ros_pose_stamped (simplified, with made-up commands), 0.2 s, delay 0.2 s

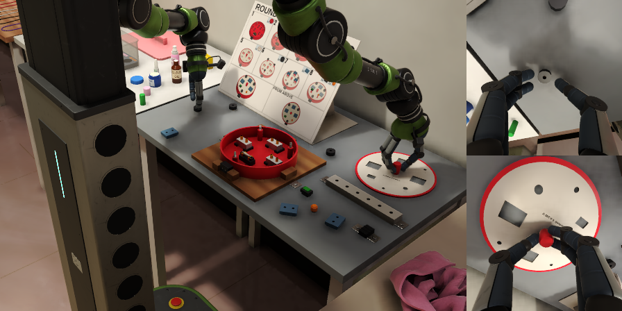R 595 -270 27, -8 5 -100, -83 55 10, 13, tips 0 -15 145, 12 14 147, -12 15 146. L 393 324 39, 3 6 -100, -49 -87 -7, 33, tips 0 26 146, 12 -24 147, -12 -24 147. Base. Camera -493 -922 836, 53 65 -55, 77 -63 1
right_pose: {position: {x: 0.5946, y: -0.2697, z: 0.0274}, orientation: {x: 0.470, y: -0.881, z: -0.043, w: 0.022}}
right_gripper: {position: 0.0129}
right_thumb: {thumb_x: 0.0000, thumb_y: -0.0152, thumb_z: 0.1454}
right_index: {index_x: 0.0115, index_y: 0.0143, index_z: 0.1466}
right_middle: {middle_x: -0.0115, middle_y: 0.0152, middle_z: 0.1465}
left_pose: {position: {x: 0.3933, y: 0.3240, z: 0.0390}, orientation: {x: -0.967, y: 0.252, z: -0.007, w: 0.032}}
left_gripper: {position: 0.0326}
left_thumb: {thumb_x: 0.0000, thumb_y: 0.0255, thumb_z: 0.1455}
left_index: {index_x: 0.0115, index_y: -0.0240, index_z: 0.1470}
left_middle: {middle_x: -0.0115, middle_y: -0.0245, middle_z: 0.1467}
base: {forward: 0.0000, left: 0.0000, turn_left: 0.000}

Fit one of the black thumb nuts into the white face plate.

right_pose: {position: {x: 0.5934, y: -0.2686, z: 0.0352}, orientation: {x: 0.470, y: -0.881, z: -0.042, w: 0.022}}
right_gripper: {position: 0.0000}
right_thumb: {thumb_x: 0.0000, thumb_y: -0.0017, thumb_z: 0.1407}
right_index: {index_x: 0.0115, index_y: 0.0062, index_z: 0.1432}
right_middle: {middle_x: -0.0115, middle_y: 0.0052, middle_z: 0.1425}
left_pose: {position: {x: 0.3933, y: 0.3240, z: 0.0391}, orientation: {x: -0.967, y: 0.252, z: -0.007, w: 0.032}}
left_gripper: {position: 0.0325}
left_thumb: {thumb_x: 0.0000, thumb_y: 0.0256, thumb_z: 0.1455}
left_index: {index_x: 0.0115, index_y: -0.0241, index_z: 0.1470}
left_middle: {middle_x: -0.0115, middle_y: -0.0240, middle_z: 0.1467}
